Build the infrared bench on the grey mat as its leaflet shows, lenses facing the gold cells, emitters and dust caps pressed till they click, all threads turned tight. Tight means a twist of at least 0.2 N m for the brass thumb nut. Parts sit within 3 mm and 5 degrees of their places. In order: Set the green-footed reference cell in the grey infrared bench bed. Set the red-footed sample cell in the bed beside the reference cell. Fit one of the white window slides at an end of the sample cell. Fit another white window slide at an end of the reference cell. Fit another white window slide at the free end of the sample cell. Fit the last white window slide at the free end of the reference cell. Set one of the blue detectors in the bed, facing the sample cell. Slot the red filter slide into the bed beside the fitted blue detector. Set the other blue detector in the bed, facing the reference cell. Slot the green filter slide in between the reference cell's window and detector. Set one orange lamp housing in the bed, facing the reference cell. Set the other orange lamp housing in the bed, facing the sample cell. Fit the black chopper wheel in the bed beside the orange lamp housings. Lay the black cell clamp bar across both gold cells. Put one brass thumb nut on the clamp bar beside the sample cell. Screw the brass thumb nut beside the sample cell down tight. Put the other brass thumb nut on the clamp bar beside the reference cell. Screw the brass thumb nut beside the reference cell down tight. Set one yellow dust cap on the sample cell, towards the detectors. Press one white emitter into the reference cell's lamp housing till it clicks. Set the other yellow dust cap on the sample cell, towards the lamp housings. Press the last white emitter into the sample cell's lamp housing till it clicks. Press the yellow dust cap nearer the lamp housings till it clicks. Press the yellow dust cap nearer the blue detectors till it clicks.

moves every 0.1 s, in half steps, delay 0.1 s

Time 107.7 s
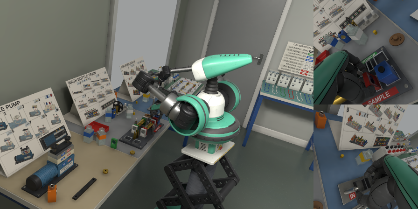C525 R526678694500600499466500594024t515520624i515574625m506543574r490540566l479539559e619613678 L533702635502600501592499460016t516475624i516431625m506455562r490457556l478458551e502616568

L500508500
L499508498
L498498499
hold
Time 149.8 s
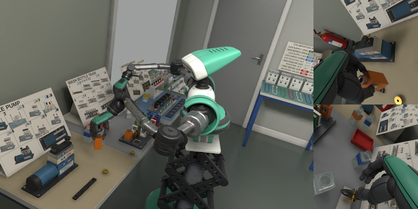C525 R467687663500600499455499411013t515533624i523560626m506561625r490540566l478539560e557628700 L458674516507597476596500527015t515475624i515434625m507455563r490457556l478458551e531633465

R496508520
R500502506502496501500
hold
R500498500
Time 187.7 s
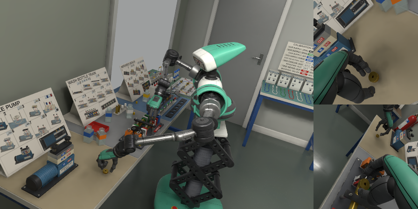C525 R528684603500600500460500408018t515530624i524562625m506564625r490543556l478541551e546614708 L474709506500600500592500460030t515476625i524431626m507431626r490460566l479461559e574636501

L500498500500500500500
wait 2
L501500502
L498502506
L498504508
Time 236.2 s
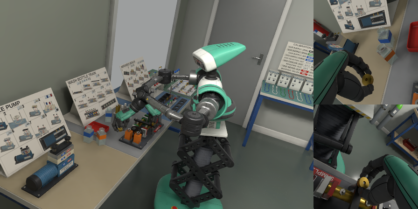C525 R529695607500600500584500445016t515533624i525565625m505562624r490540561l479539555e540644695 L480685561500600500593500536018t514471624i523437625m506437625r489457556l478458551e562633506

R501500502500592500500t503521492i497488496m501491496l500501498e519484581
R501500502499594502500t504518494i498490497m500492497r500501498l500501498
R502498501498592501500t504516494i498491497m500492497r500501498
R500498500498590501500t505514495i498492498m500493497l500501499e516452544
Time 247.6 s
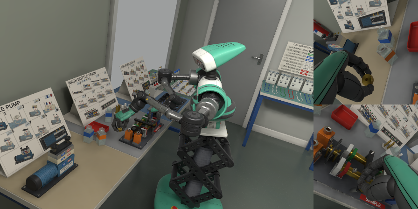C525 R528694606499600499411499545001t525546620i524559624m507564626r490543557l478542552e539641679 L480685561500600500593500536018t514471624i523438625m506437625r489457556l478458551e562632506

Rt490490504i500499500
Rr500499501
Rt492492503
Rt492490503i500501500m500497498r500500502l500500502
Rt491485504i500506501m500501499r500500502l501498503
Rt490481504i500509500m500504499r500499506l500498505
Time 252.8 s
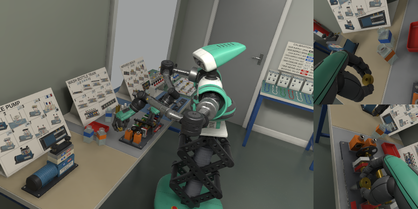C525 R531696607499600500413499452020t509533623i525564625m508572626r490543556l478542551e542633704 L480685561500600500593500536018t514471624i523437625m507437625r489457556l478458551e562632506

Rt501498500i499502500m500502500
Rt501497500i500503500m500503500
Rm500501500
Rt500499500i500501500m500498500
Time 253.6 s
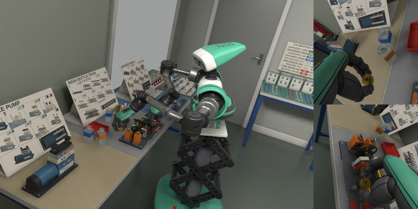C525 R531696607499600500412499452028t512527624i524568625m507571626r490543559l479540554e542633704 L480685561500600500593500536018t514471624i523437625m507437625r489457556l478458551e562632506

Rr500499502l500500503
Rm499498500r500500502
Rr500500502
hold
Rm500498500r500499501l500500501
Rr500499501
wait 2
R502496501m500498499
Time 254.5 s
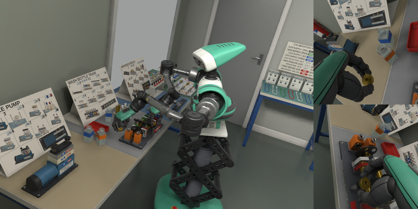C525 R531696608499600500412499452028t514526624i524568626m506570626r490541563l478540557e542633704 L480685561500600500593500536018t514471624i523437625m507437625r489457556l478458551e562632506

R502476501
R499456504
R487454517500502500500e508472521
R469466534500504500500r500500502l501500501e515476540
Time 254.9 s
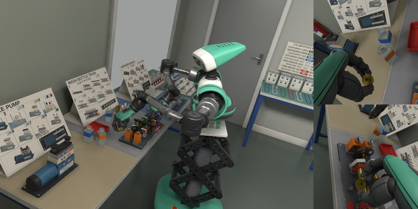C525 R530689609499600500412500453028t514526624i524568626m506568625r490541563l478540557e543629706 L480685561500600500593500536018t514471624i523437625m507437625r489457556l478458551e562632506

R448476562500508500500t501500500m500501500e526484560
R432482586500512500500r500500502e538492576
R430486600500512500500l500499501e547496585
R435488606500512500500t501499500e552498578 L503496505500498500500t503477492i499513495m499510495
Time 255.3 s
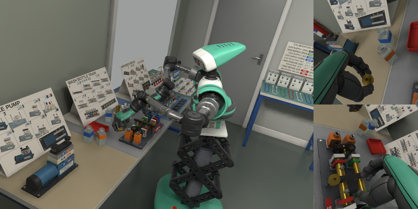C525 R515685628499600500408499460028t514526624i524568626m506569625r490541565l479539559e550627721 L480685561500600500593500536018t514471624i523437625m507437625r489457556l478458551e562632506

R442494608501512498500r500500501l500500501e555500573 L511494526500490500500
R446494611501514498500e559500568 L517490553500480500500
R454494618500514500500e566500566 L526492585498470499500
R462496620500514500500 L534496608498462499500
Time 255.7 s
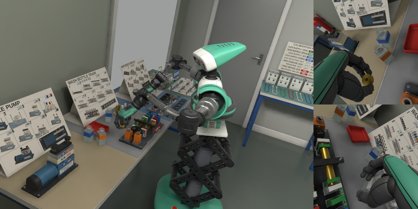C525 R506683648500600500405500468029t515525624i524568626m506569625r490541566l479539560e563627736 L484684571500600500588500548018t514471624i524438625m506438625r489457556l478458551e553631512

R472498621500512500500 L539498618498456499500
R478500623502512501500 L541502621498454499500e398496609
R486500623502514501500 L541506621500456500500e409478621
R494500624501514498500e578504538 L539510618500456500500e425456632
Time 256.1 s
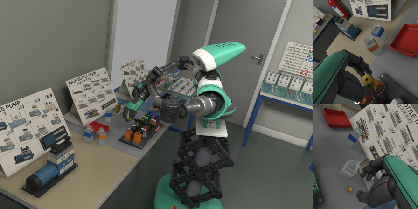C525 R500683677500600500402500478029t515525624i524568626m506569625r490541566l479539560e579629747 L493685599500600499565501576018t514471624i524438625m506438625r489457556l478458551e533630533

R503500622500512500500e580502533 L538512616501456498500e444446638
R508502617500510500500 L538518610501460498500e462446639
R512506593501510498500 L529526584500470500500e479464611
R509508566 L519528554500480500500e490484574
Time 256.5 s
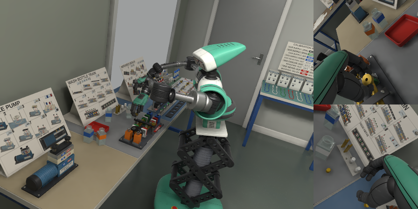C525 R502684698501600499401501485029t515525624i524568626m506569625r490541566l479539560e594630752 L500689618500600498545501589018t514471624i524438625m506438625r489457556l478458551e524620561

R505504533502504501500 L508520523500490500500e497494539
R500500508502502501500
hold
L502500499502500499500
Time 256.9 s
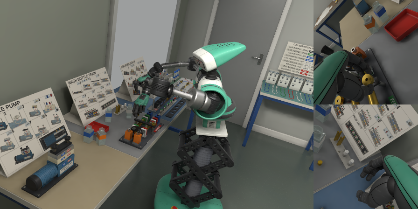C525 R502685702501600500401501487029t515525624i524568626m506569625r490541566l479539560e597631753 L501691621500600498541501591018t514471624i524438625m506438625r489457556l478458551e524619566

hold
hold
L498502499
L496506499e501492504
L496510499e502488509
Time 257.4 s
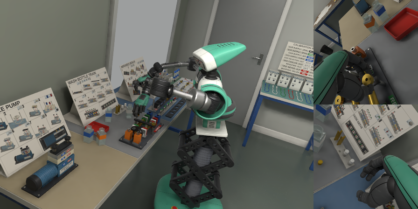C525 R502685702501600500401501487029t515525624i524568626m506569625r490541566l479539560e597631753 L501692621501600499541500591018t514471624i524438625m506438625r489457556l478458551e524618566

L498510501t504476492m500509497e502490509
L499508502e501496504
R502500501 L502510501e499502502
L502512499e499504504
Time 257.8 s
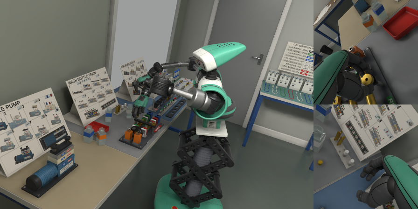C525 R502684702501600500401501487029t515525624i524568626m506569625r490541566l479539560e597631753 L501694621501600499540501591018t515470624i524437625m506437625r489457556l478458551e524617567

R498498499 L500498500
R498498499
Lt503478492i497515495m499510495
hold
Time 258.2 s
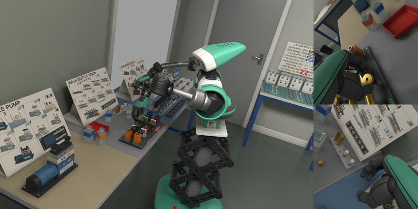C525 R502685702501600500401501487029t515525624i524568626m506569625r490541566l479539560e597631753 L501695621502600499541500591018t515470624i525437625m506437626r489457556l478458551e524617567

hold
hold
L500500500501500498500
L502498499
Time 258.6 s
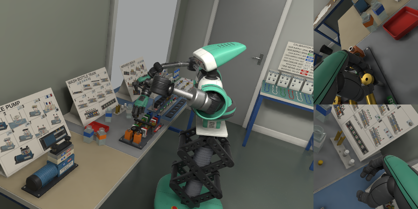C525 R502684702501600500401501487029t515525624i524568626m506569625r490541566l479539560e597631753 L501693621501600499541500591018t515470624i524437625m506437625r489457556l478458551e524617567

L505500497502500499500
L502504499
L500508500
L502512501
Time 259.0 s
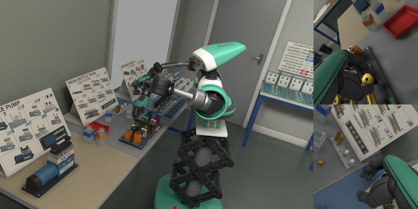C525 R502684702501600500401501487029t515525624i524568626m506569625r490541566l479539560e597631753 L501694621502600500541499591017t515470624i524437625m506438625r489457556l478458551e524617566

L502510501
L502506501
hold
L502502501
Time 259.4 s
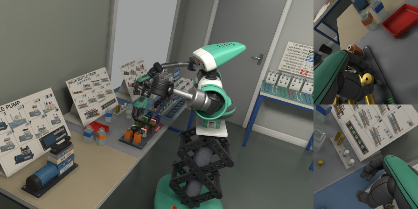C525 R502684702501600500401501487029t515525624i524568626m506569625r490541566l479539560e597631753 L501695621502600500541499591017t515470624i524437625m506438625r489457556l478458551e524618566

hold
L502502501500506500500t502480493i497514495m500507497
L502500501500528500500t502482494i497513495m501506498
L501500498501554498500t502483495i497512496
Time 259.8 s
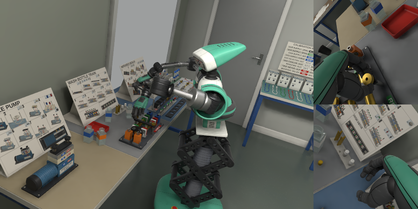C525 R502685702501600500401501487029t515525624i524568626m506569625r490541566l479539560e597631753 L501695621502600500552499585018t515470624i523436625m506437625r489457556l478458551e524617565

L501500498500584500500t502484495m500506498e512480453
L501500498500606500500
L499500498500614500500t501484495i499512496m500505498e528476414
L499500498500616500500
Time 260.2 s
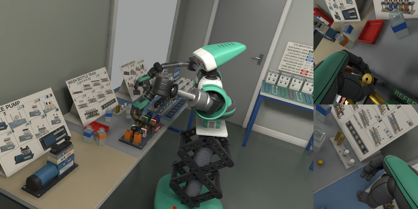C525 R502684702501600500401501487029t515525624i524568626m506569625r490541566l479539560e597631753 L501695621502600499593499536018t516471624i523437625m506438625r489457556l478458551e528613551

L499500498500616500500t501481494i499513496m500505498e542494402
L499500498500614500500
L499500498500610500500e546498424
L499502498502604501500e540494445
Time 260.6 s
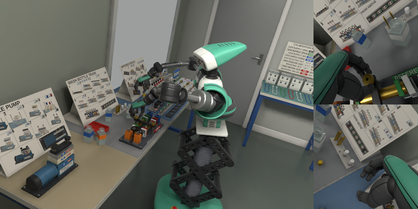C525 R502685702501600500401501487029t515525624i524568626m506569625r490541566l479539560e597630753 L501695621500600497585498447018t516470624i524437625m506438625r489457556l478458551e536612533

L499500498502586501500e527484473
L497500497502568501500t500482495
L496500499500558500500
L496500499500556500500e501518490
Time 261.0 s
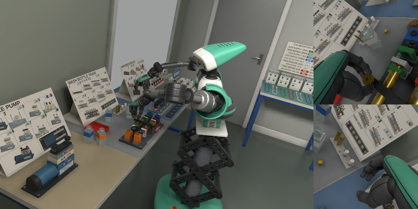C525 R502684702501600500401501487029t515525624i524568626m506569625r490541566l479539560e597630753 L501695621499600498553499415018t515470624i524437625m506437625r489457556l478458551e540609529

L496500499500558500500e496560478
L494500498502562499500t501484495i497511496m500504499e495586474
L494500498501564498500t501485495e492582485
L496500499500572500500m500503499e484582504
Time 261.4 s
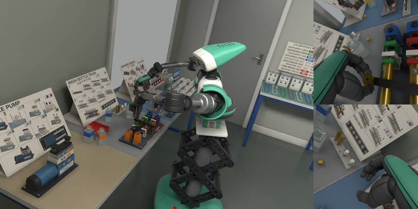C525 R502684702501600500401501487029t515525624i524568626m506569625r490541566l479539560e597630753 L501695621498600499511499401018t516470624i523436625m506438625r489457556l478458551e539623526

L496502499498592499500t499486496m500504499
L496502499499608498500t499484495i499513496m500505498
L496500501501616498500t499482495i499514496m500506498
L498500501501616498500t499482494
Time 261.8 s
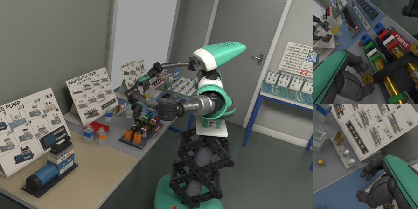C525 R502684702501600500401501487029t515525624i524568626m506569625r490541566l479539560e597631753 L500695621497600500442498419018t516470624i524436625m507437625r489457556l478458551e532634536

R500500500 L498500501499616498500i497514495e455508601
L498500501499606498500t500490498i498508498m500504499
L499500504498584499500t501499500i500501500m500501500
L499500502498554499500t501501500i501499500m500499500
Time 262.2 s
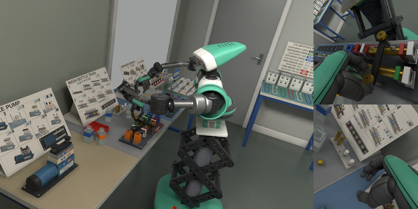C525 R502684702501600500401501487029t515525624i524568626m506569625r490541566l479539560e597630753 L500695621499600502402499480019t516470625i524435626m507437626r489457556l478458551e525635553

L500500500498526499500t500501500i500499500
Lt500502500i500499500m500498500
Lt500502500i500499500m500497500
Li500499499
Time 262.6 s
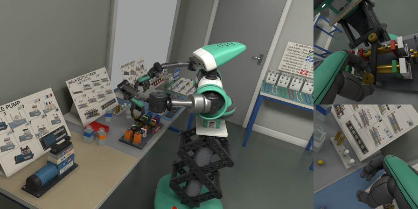C525 R502685702501600500401501487029t515525624i524568626m506569625r490541566l479539560e597630753 L500695621499600502400499491024t516472625i524433626m507434626r489457556l478458551e524635556

hold
hold
L499500498499476498500r500501502l500501501e502494486
L499500496497448497500t499501500r500500504l500501503
L499500496499420498500r500501503l501502506
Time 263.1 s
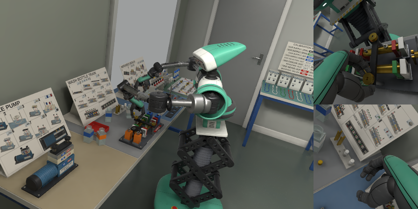C525 R502685702501600500401501487029t515525624i524568626m506569625r490541566l479539560e597631753 L500696621500600501402500479025t516473624i524432625m507433626r490458557l478459551e524635553

L501500496500398500500e533498410
L501500496502388501500r500500502l501501504
L501498496502386501500r500500502e550484404
L503500497502386501500m500501499r500500502
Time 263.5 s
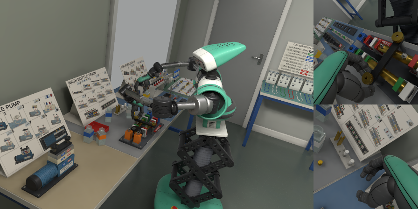C525 R502684702501600500401501487029t515525624i524568626m506569625r490541566l479539560e597631753 L500696620500600499450499414027t515474624i524432625m507432626r490458561l478461557e532634534

L502498499502390501500i499501501r500500502e547470433
L502498501502404501500
L502498501502418501500m499501499r500500501e528458471
L502498501502426501500r500501501
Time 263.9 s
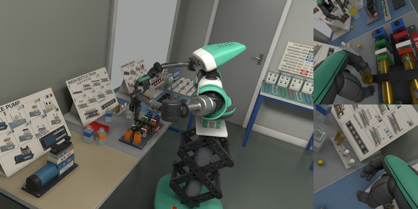C525 R502684702501600500401501487029t515525624i524568626m506569625r490541566l479539560e597631753 L501696620500600499512499401027t515474624i524431626m507432625r490459563l478461558e540627524

L502498501502428501500i500502499
L504500501500430500500m500500501r500501501e501478504
L502500501500430500500
L499498502500424500500
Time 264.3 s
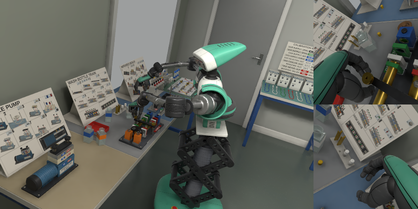C525 R502685702501600500401501487029t515525624i524568626m506569625r490541566l479539560e597631753 L501696620500600500559500419026t515474624i524433625m506432625r490460564l478461558e541622524

L499500502500412500500
L499498502500402500500i500501500e460502551
L501498502500392500500
L499498504499386502500e444498594
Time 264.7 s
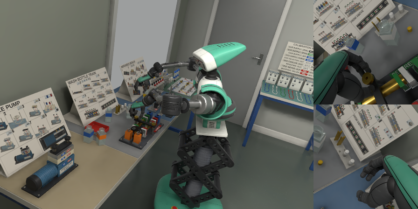C525 R502685702501600500401501487029t515525624i524568626m506569625r490541566l479539560e597631753 L501696620501600500596499472026t515474624i524433625m506433626r490460564l478461558e534623533

L499500504499384502500
L501500502498390499500t500496500m500504500r500500502l500500502e458510604
L504502501499410498500t500495500m500506500
L501498502498440499500t500497500m500502500
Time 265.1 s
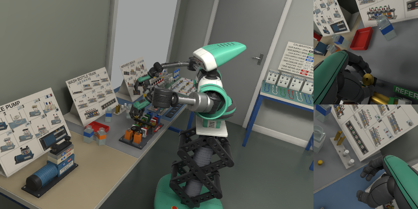C525 R502685702501600500401501487029t515525624i524568626m506569625r490541566l479539560e597630753 L501695621500600500587500549023t515472625i524433625m506435626r490460565l478461559e525625552

L500500500498492499500t501490497i499505499m500505497r500500499l501500499
L500500500498540499500t502479492i498511497m500511494r500500497l501500497
L501500498500580500500e522482434
L501500496501604498500i499509498r500500497l501500497
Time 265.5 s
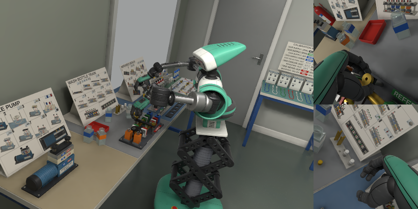C525 R502685702501600500401501487029t515525624i524568626m506569625r490541566l479539560e597631753 L501696621500600500593500537018t516469624i523436625m506436625r490460564l479461557e527624548

L501498496501614498500t501477492i499511497m499512495r500500497e549484400
L501498496500614500500t501473490i498513496m499514495l501499498
L501500496500614500500t500471488i498514495m499515494r500500497l500499498
L499500496500610500500t500473489i498513495m500514494l500500498e549488435
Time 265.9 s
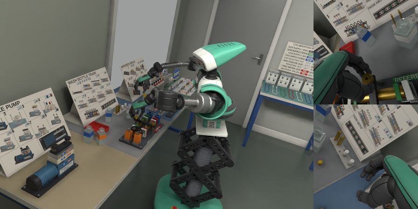C525 R502684702501600500401501487029t515525624i524568626m506569625r490541566l479539560e597630753 L501696621500600499594500467017t517468624i524436625m505436625r490460561l479460555e537623529

Re498502499 L499498496502594499500t499476491i498512496m500513494r500499497l500500498
L499498498502578499500t499478492l500499498e518482480
L499500498502572501500t498480493i498511497m500512495r500499498
L497498497502570501500t498481493m501511495r500499498l500499499
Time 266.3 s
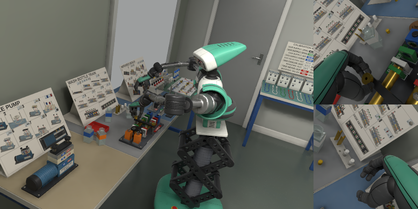C525 R502685702501600500401501487029t515525624i524568626m506569625r490541566l479539560e597630753 L501696620500600499554499416017t517468624i523436625m505436625r490459558l479460552e541620524

L497498497502568499500t498482494i499510497m501511496l500499499e495544496
L496498499501570498500r500499499e490570499
L497500497500578500500t497482494r499498499e481574515
L497500497500596500500t497483494i499509497
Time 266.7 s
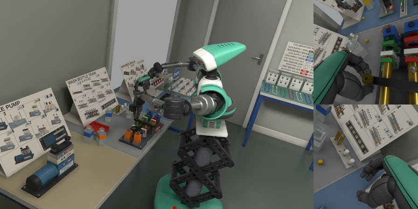C525 R502685702501600500401501487029t515525624i524568626m506569625r490541566l479539560e597631753 L501696620499600500506500400018t517469624i524436625m506435626r490458556l478458551e539631525

L496500499501610498500m499511495
L496498499501616498500
L498498501501616498500e448512595
L498498501499616498500t499482494i498510497m500513495
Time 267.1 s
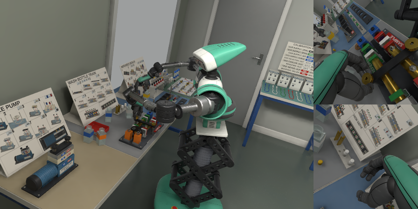C525 R502684702501600500401501487029t515525624i524568626m506569625r490541566l479539560e597631753 L500696620499600501434500425018t515468624i525436625m506435625r489457556l478458551e529637540

L498498501498606499500t500490497i499505499m500507498
L499498502498584499500t500499500i500501500m500501500e477496577
L499498502498556499500t500501500i500499500m500499500
L500498500500526500500t500501500i500498500m500498500
